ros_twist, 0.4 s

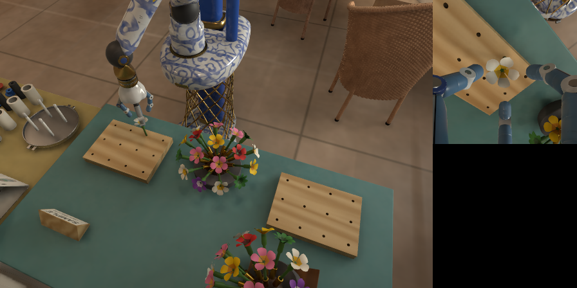R 447 -21 143, 2 0 -100, -22 98 0, 61, tips 0 -39 147, 33 19 146, -33 19 147. Base. Camera 967 478 867, -55 -22 -81, -35 94 -1

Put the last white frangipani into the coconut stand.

twist: {linear: {x: 0.009, y: -0.015, z: -0.046}, angular: {x: 0.00, y: 0.00, z: 0.00}}
gripper: {position: 0.061}
thumb: {thumb_x: 0.000, thumb_y: 0.000, thumb_z: 0.000}
index: {index_x: 0.000, index_y: 0.000, index_z: 0.000}
middle: {middle_x: 0.000, middle_y: 0.000, middle_z: 0.000}
cmd_vel: {linear: {x: 0.000, y: 0.000}, angular: {z: 0.000}}
